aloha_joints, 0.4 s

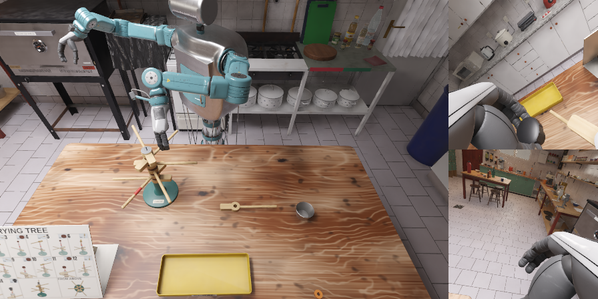R joints 96 62 -64 100 -126 98 -81, 557 -407 442, 39 20 -90, 45 -89 0, 56, tips 15 11 124, 21 82 125, 4 83 125. L joints 113 47 -96 97 67 -107 102, 529 334 378, 0 0 -100, -50 -87 -1, 33, tips 16 -22 124, 22 -71 126, 4 -68 125. Torso joints 377. Base. Camera 799 915 979, -49 -49 -73, -71 70 0
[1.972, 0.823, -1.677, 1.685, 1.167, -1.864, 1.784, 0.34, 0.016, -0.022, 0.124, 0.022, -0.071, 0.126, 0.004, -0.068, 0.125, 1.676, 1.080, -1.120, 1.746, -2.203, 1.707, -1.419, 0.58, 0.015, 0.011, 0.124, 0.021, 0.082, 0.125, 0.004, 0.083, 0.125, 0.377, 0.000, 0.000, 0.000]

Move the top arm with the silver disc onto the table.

[1.972, 0.825, -1.676, 1.688, 1.168, -1.864, 1.784, 0.18, 0.018, -0.042, 0.119, 0.021, -0.057, 0.122, 0.004, -0.064, 0.124, 1.676, 1.081, -1.120, 1.749, -2.203, 1.708, -1.417, 0.59, 0.015, 0.011, 0.124, 0.021, 0.082, 0.125, 0.004, 0.083, 0.125, 0.377, -0.031, 0.055, 0.204]
